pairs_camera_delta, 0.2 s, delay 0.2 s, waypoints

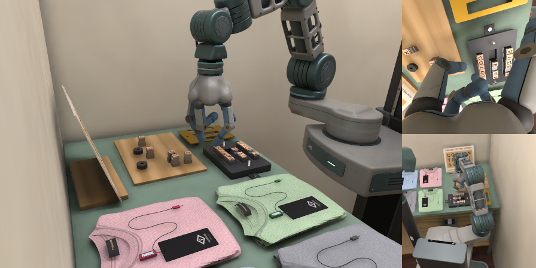R 20 10 731, -1 93 36, 84 20 -51, 21, tips 0 -20 157, 126 0 136, 0 20 157, 23 0 98. Base. Camera 353, 2 -93 -37

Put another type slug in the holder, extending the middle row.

position x=-52 y=+14 z=-9 rotation rx=+0.7 ry=+41.3 rz=+17.2 grip=+1 thumb thumb_x=+0 thumb_y=+0 thumb_z=+1 index index_x=+0 index_y=+0 index_z=+0 middle middle_x=+0 middle_y=+0 middle_z=+0 ring ring_x=+0 ring_y=+0 ring_z=+0 | base forward=+0 left=+0 turn_left=+0.0
